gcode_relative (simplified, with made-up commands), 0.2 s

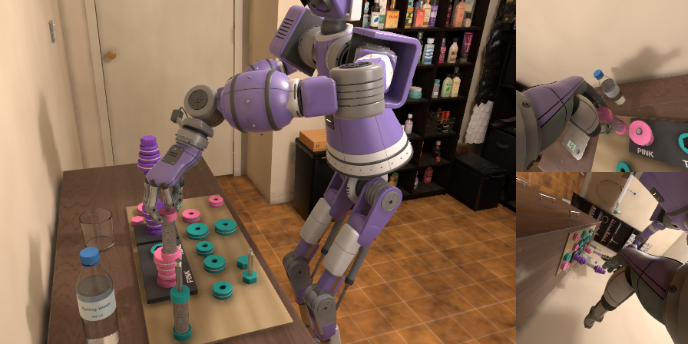R 329 -352 204, 94 30 -15, -30 95 0, 96, tips 15 -12 123, 21 106 124, 4 106 125, -13 107 122. L 577 347 228, 0 0 -100, -82 -57 0, 27, tips 16 -26 124, 23 -67 125, 5 -68 125, -10 -43 56. Base. Camera 666 1133 677, -30 -85 -42, -95 32 3

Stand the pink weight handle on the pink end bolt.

T2 G91 G1 X-0.5 Y-24.2 Z0.7 A-0.2 B0.0 C6.9 S12.3
